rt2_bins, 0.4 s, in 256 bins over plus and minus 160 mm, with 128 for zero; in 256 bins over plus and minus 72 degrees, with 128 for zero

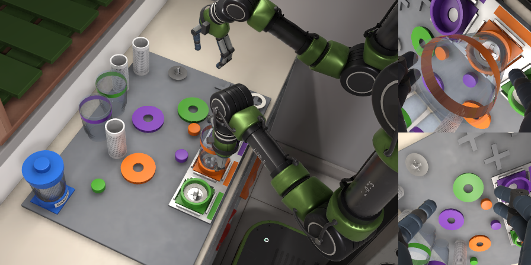R 522 -222 1020, 0 0 -100, -96 29 0, 72, tips 0 -45 145, 12 44 146, -12 44 147. L 399 0 932, 26 -43 -86, -45 74 -50, 113, tips 0 66 145, 12 -65 147, -12 -64 146. Base. Camera 233 692 1918, 18 -57 -80, -91 -41 9

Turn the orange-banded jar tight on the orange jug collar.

0 128 128 128 128 128 128 109 128 128 128 128 128 128 128 128 128 128 127 128 128 129 211 26 128 128 128 128 128 128 128 128 128 128 128 128
